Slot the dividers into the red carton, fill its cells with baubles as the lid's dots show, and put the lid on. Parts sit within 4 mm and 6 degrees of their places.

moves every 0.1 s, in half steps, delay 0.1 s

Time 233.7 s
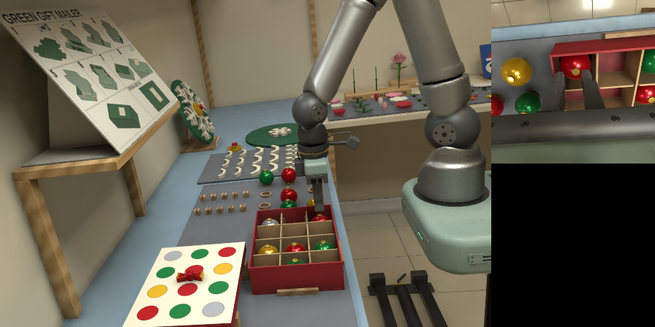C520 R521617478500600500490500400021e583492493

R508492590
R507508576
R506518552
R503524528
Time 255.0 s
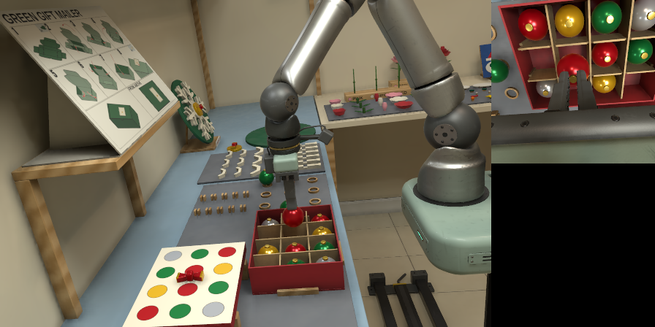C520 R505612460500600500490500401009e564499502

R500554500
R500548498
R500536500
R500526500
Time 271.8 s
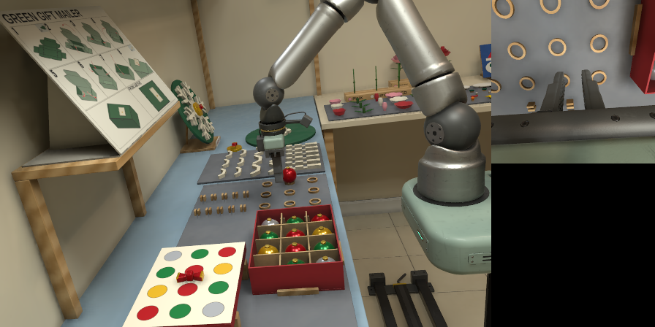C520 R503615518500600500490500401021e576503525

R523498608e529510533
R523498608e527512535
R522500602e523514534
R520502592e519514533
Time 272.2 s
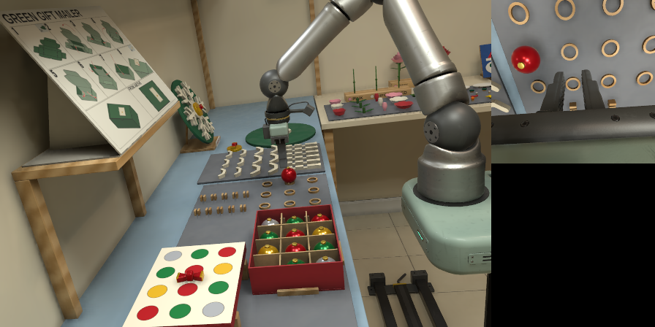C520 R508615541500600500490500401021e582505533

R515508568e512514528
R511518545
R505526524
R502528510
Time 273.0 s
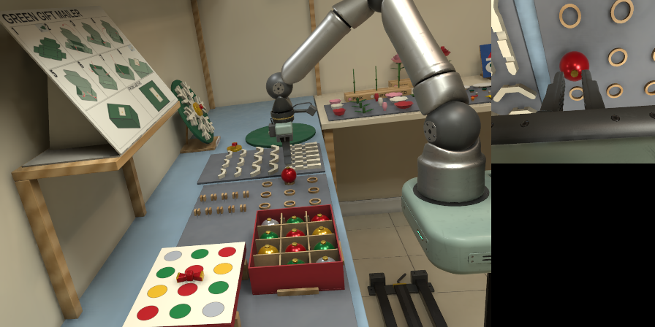C520 R511620556500600500490500401021e583509539

R500508498
R498518498
R498522498
R500520500
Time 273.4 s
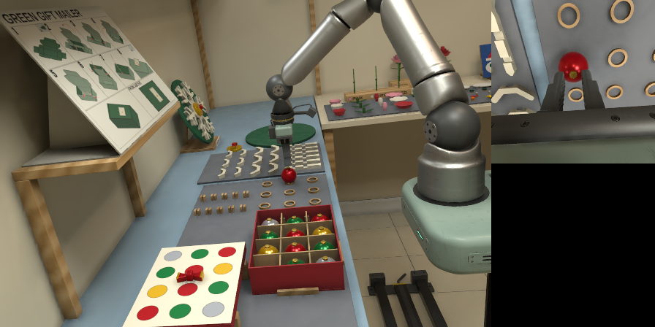C520 R511623555500600500490500401021e581510540

R500514500
hold
hold
R500500500500500500487
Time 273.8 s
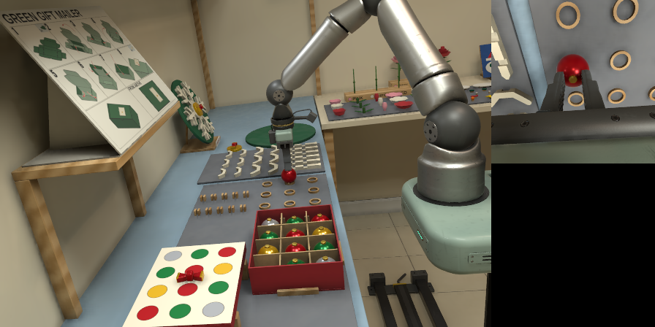C520 R511625555500600500490500401021e581511541

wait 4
R500502500500500500497
hold
hold
R500486500
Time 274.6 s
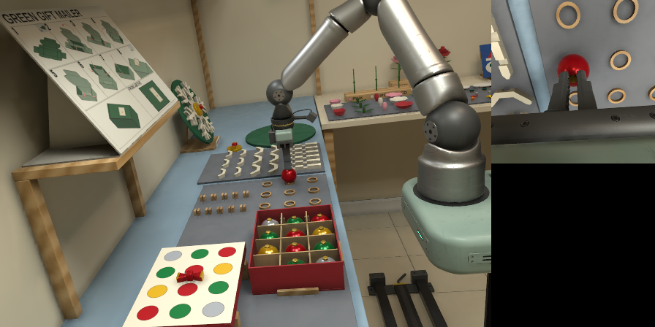C520 R511625555500600500490500401009e581511541

R500468498
R498438488
R495420474e525468460
R489430445e515468454
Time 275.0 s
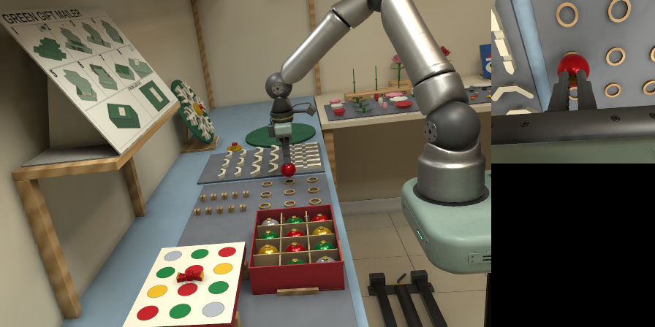C520 R510615553500600500490500401009e584506535

R484452418e500470449
R480476398e488476451
R481494394e482484459
R481502392e479490463
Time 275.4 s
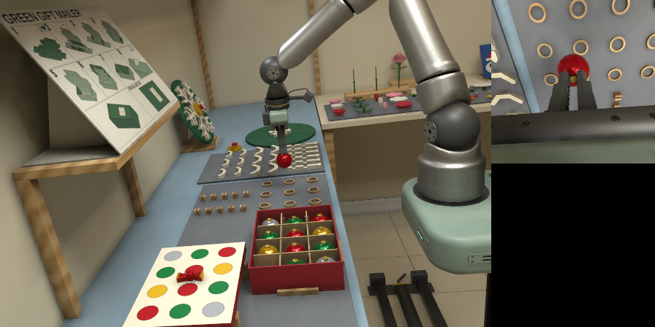C520 R507607535500600500490500401009e583500524

R479502392e475492466
R479500394e473494469
R479500392e470496473
R481500392e469500476
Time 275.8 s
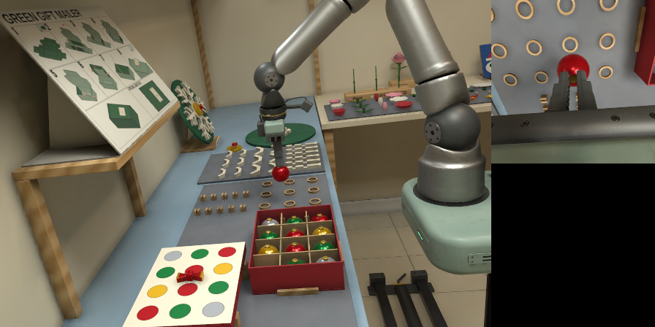C520 R502607511500600500490500401009e577499517

R479502394
R479502394
R479500392
R481500392
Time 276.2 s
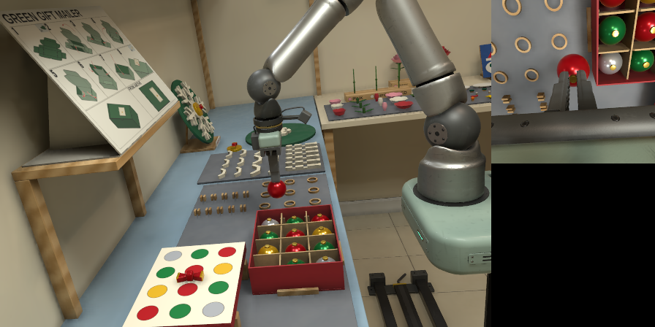C520 R498607487500600500490500401009e568500511

R481502394e451514479
R479502394
R479502394
R479500392
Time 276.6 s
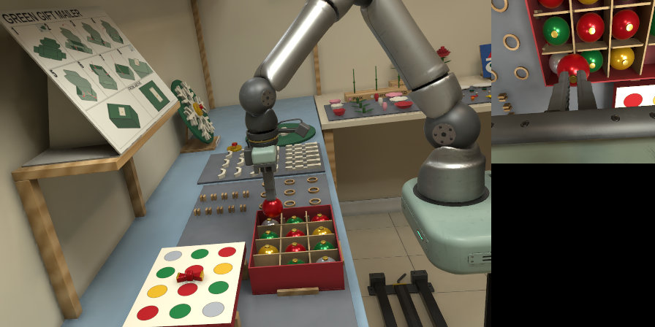C520 R493607464500600500490500401009e557503504

R479500392
R482500398e446526462
R484500407e450528463
R487502431
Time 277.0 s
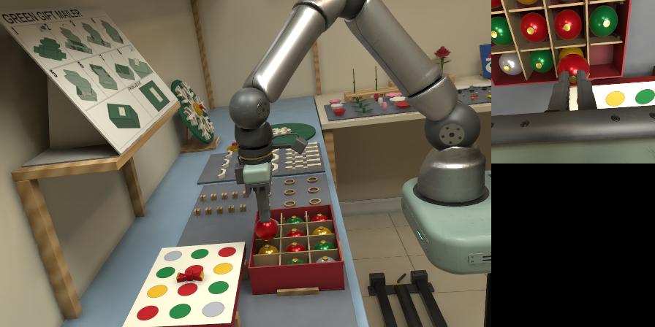C520 R489607441500600500490500401009e546509495

R491500455
R496498480
R499500494
hold
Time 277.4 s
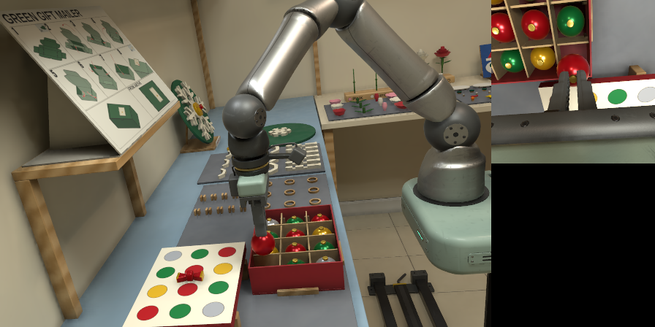C520 R487608432500600500490500401009e543510492

hold
R500510502
R500522500
R500538500
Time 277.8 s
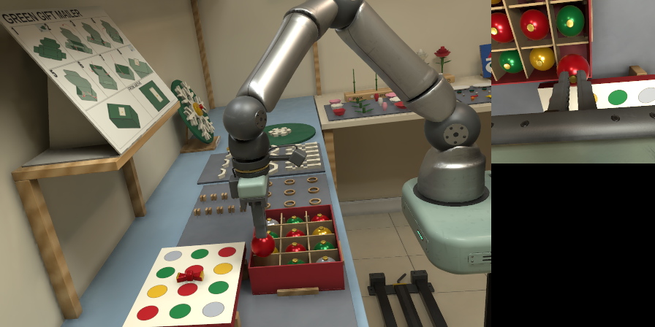C520 R487610432500600500490500401009e542511492

R500550500
R500552500
R500548500
R500538500
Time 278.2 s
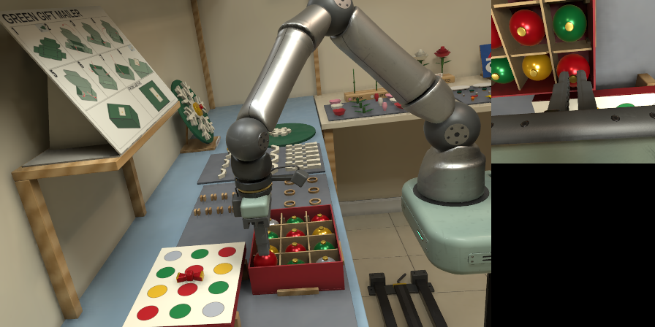C520 R487621432500600500490500401009e537515491

R500526500
R500514500
R500506500500500500512
Re495504507
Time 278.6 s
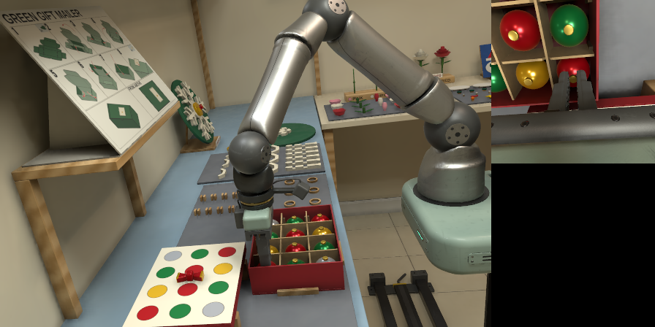C520 R487625432500600500490500401020e536516490

hold
hold
hold
hold
R500488500
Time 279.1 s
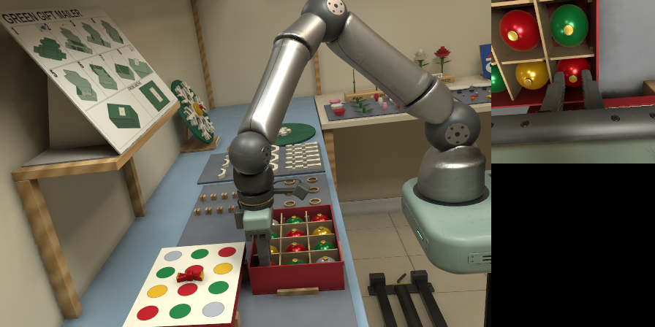C520 R487625432500600500490500401021e535517491

R498472500500500500513
R487452496
R472440493
R444458484
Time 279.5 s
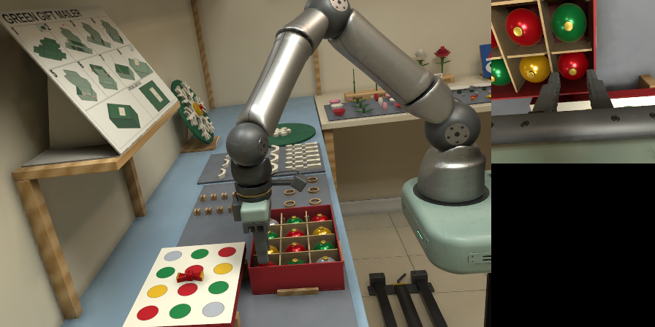C520 R485617432500600500490500401034e538514491

R416484478
R404500476e442560475
R404500476e444566472
R410500477
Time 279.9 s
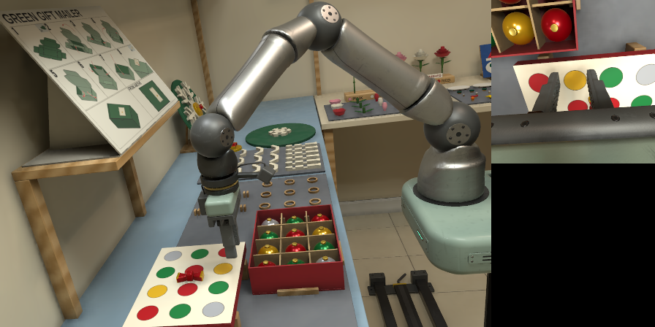C520 R467613427500600500490500401034e527526486

R418502479
R440502485
R464502491
R483500495
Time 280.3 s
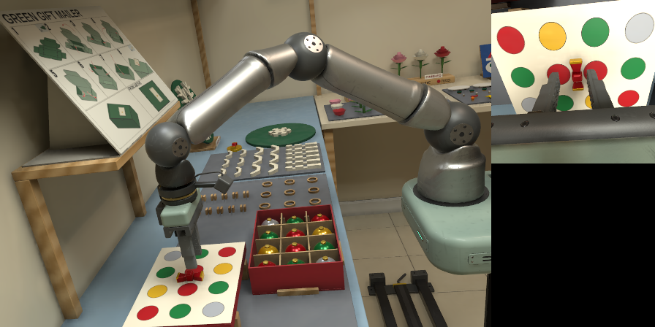C520 R452613423501600500490500401034e520536479

hold
hold
hold
R500506500
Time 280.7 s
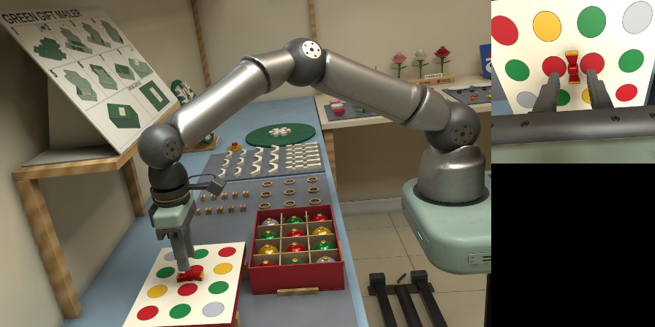C520 R451613423500600500490500401034e520536478

R502516500
R502528500
R500532500
R500530500
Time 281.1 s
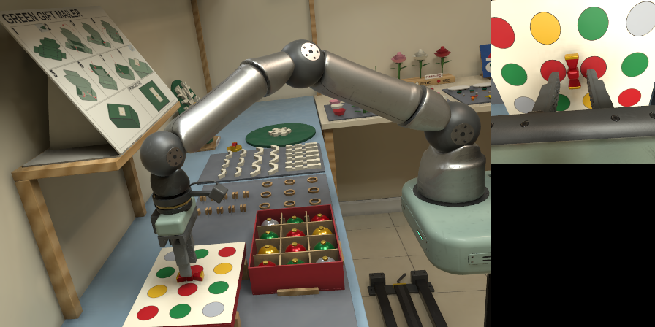C520 R451618423500600500490500401034e519538478

R500524500
R500514500
R500506500
R500502500
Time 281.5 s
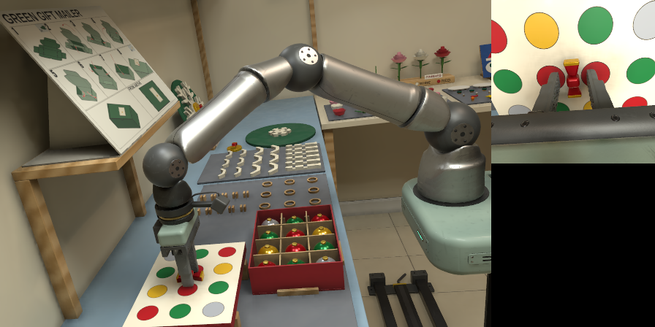C520 R451622423500600500490500401034e518539478

R500502500500500500476
hold
hold
hold
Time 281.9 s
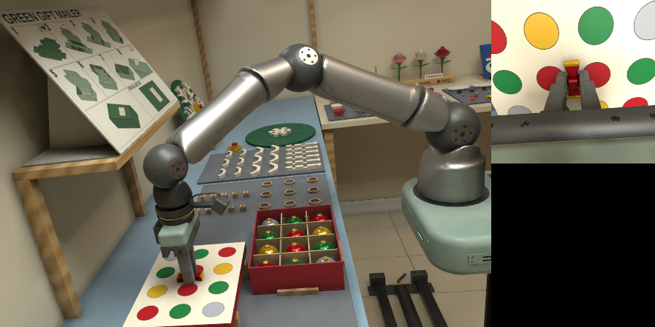C520 R451622423500600500490500401015e518539478

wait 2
R500486500
R500470500
R505444503e512480508
R516428507e520466517
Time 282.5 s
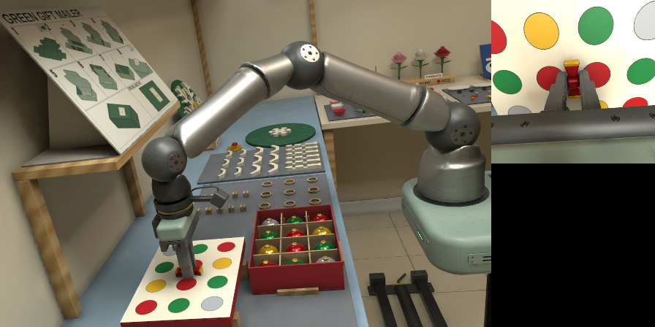C520 R451616423500600500490500401015e520536479

R544442526
R573472541
R587490550
R589496550
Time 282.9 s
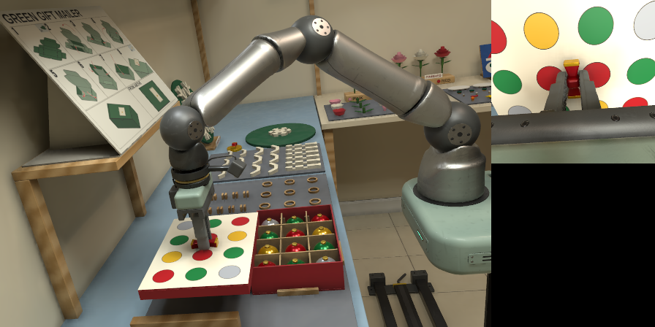C520 R465607431499600500490500401015e530522489

R589500550
R589500550e565446542
R589500550
R590500552
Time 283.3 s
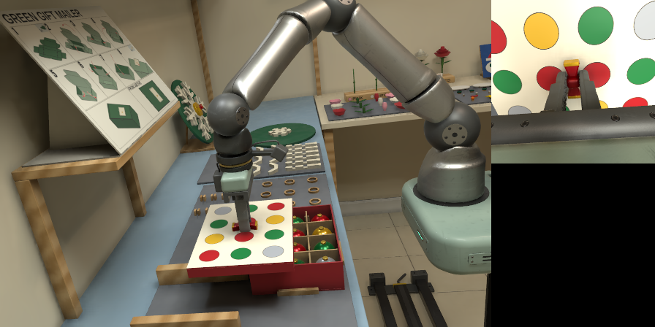C520 R484607442499600500490500401015e545509497

R587500548
R578502544
R559512533
R539522523
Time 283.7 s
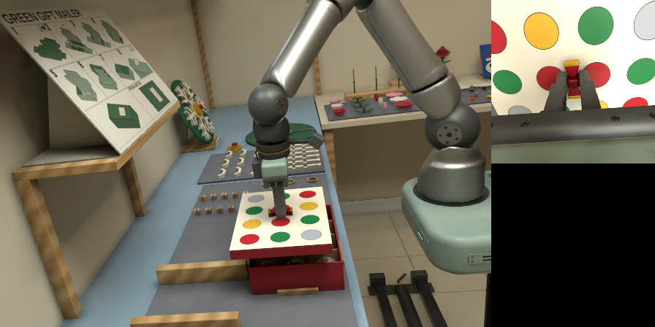C520 R501609451500600500490500401015e560501499

R520528510e498502509
R507526505
R502518502
hold
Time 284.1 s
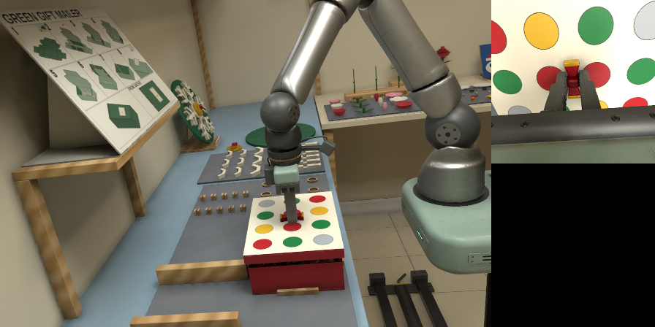C520 R504614453500600500490500401015e559501501

hold
hold
R500504500
R500510500
R500514500
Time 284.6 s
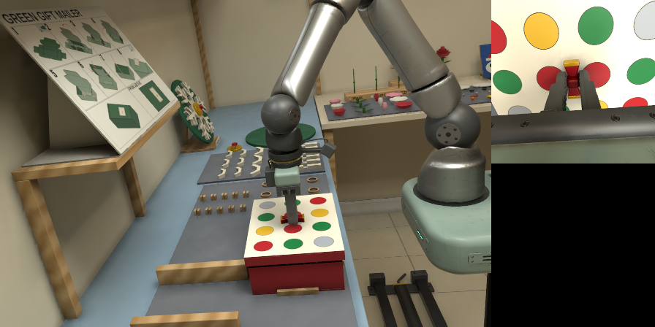C520 R504615453500600500490500401015e558502501

R500514500
R500514500
R500516500
R500516500
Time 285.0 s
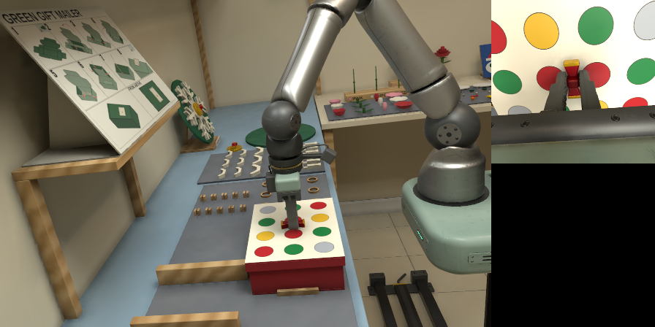C520 R504618453500600500490500401015e556503500

R500514500
R500510500
R500508500
hold
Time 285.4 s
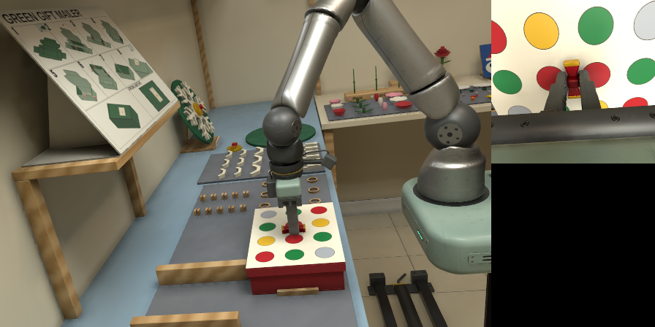C520 R504621453500600500490500401015e555504500

hold
R500502500500500500525
R500500500
R500488500
R500470500
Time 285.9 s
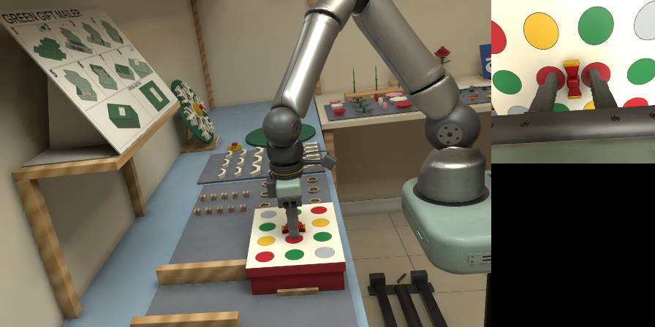C520 R504620453500600500490500401040e555503500

R504446499
R514428499
R532426498e575466487
R546434495e583466478
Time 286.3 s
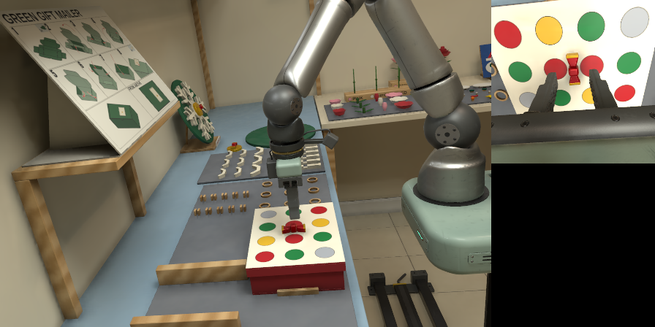C520 R508606453500600500490500401040e568497498

R540454496
R528474497
R512490498
hold
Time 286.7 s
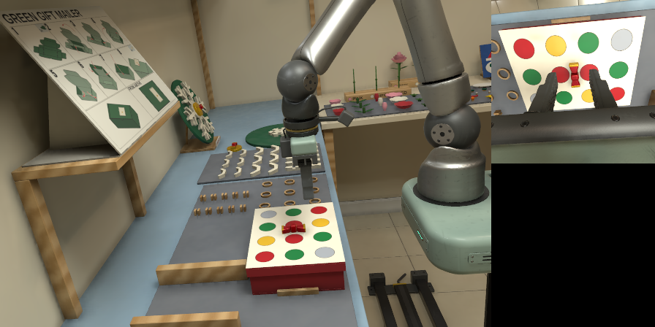C520 R514599452500600500490500401040e579493493

hold
hold
hold
hold
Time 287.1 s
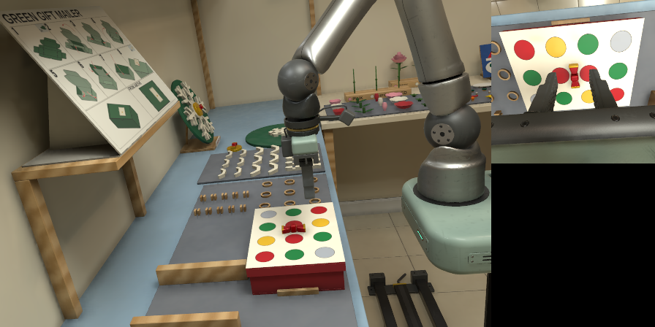C520 R514599452500600500490500401040e579493493

hold
hold
hold
hold
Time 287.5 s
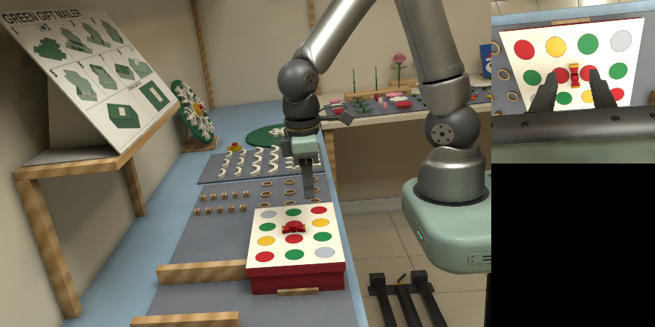C520 R514599452500600500490500401040e579493494

hold
hold
hold
hold
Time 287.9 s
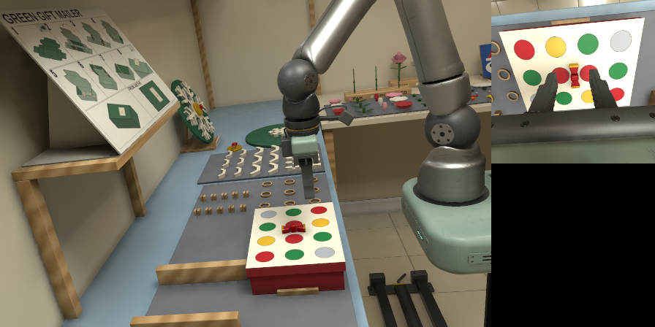C520 R514599452500600500490500401040e579493494

done
